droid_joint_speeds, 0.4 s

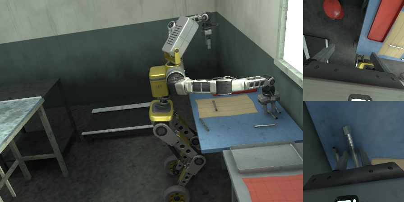R joints 99 34 -111 63 -78 74 -74, 590 -260 18, 10 2 -99, -98 -18 -11, 35. L joints -2 131 33 105 -41 102 -146, 313 295 309, 0 0 -100, 0 -100 0, 110. Torso joints 335. Base. Camera 77 -1657 897, -12 88 -46, 99 5 -15

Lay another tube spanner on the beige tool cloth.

[-0.03, -0.02, 0.00, -0.04, 0.00, -0.02, -0.02, 0.68, -0.01, 0.00, 0.00, -0.01, 0.00, 0.00, 0.00, 0.00, 0.000, 0.000, 0.000, 0.000]
